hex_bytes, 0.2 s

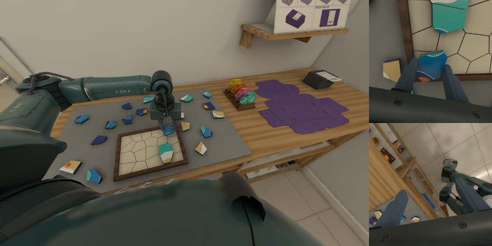R 418 147 74, -1 100 -1, -6 -1 -100, 80. L -67 416 346, 0 100 0, -100 0 0, 41. Base. Head 19 48. Camera 484, 0 74 67, 100 0 0

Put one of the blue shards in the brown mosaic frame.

80080080080080080045D9128E28268138017A0B39800800800800800
